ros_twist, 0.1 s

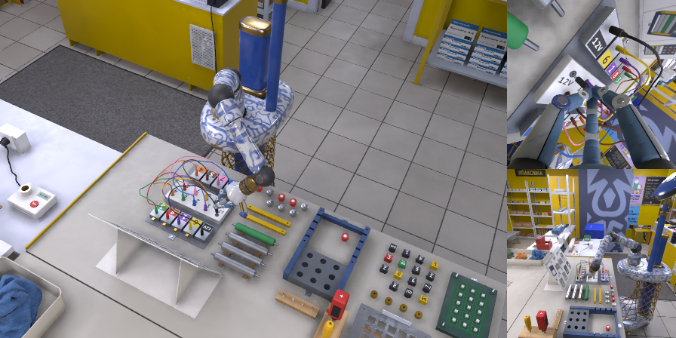R 521 230 935, 25 -61 -75, 24 -71 66, 0, tips 0 -5 148, 7 3 149, -5 4 149. Base. Camera 1518 870 2382, -62 -31 -72, -49 87 4

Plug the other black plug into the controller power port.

twist: {linear: {x: -0.005, y: 0.007, z: -0.022}, angular: {x: -0.11, y: -0.14, z: 0.00}}
gripper: {position: 0.009}
thumb: {thumb_x: 0.000, thumb_y: 0.000, thumb_z: 0.000}
index: {index_x: 0.000, index_y: 0.000, index_z: 0.000}
middle: {middle_x: 0.000, middle_y: 0.000, middle_z: 0.000}
cmd_vel: {linear: {x: 0.000, y: 0.000}, angular: {z: 0.00}}
